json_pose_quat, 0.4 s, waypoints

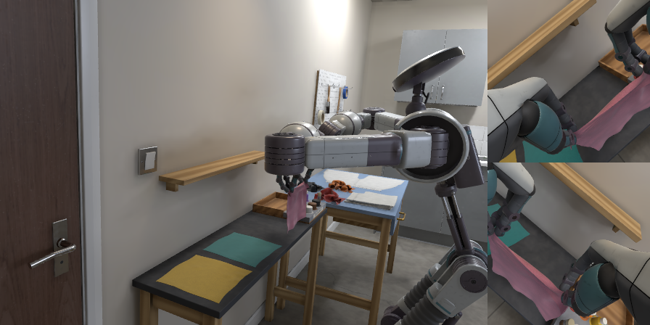R 553 -142 1038, -11 -2 -99, 98 17 -11, 0, tips 23 53 152, 33 68 155, 5 63 152. L 558 51 1037, -11 2 -99, -98 18 11, 0, tips 20 -47 154, 29 -63 155, 5 -59 154. Base. Camera 51 1520 1437, 44 -88 -19, -89 -46 6
{"right": {"position": [0.553, -0.142, 1.038], "rotation": [0.036, -0.643, -0.764, 0.041], "gripper": 0.000, "thumb": [0.023, 0.053, 0.152], "index": [0.033, 0.068, 0.155], "middle": [0.005, 0.063, 0.152]}, "left": {"position": [0.558, 0.051, 1.037], "rotation": [0.036, 0.639, -0.767, -0.040], "gripper": 0.000, "thumb": [0.020, -0.047, 0.154], "index": [0.029, -0.063, 0.155], "middle": [0.005, -0.059, 0.154]}, "base": [0.000, 0.000, 0.000]}

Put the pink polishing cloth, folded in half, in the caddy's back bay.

{"right": {"position": [0.557, -0.135, 1.004], "thumb": [0.025, 0.076, 0.142], "index": [0.029, 0.048, 0.146], "middle": [0.007, 0.058, 0.149]}, "left": {"position": [0.562, 0.059, 1.004], "thumb": [0.025, -0.079, 0.140], "index": [0.028, -0.041, 0.144], "middle": [0.007, -0.051, 0.149]}}
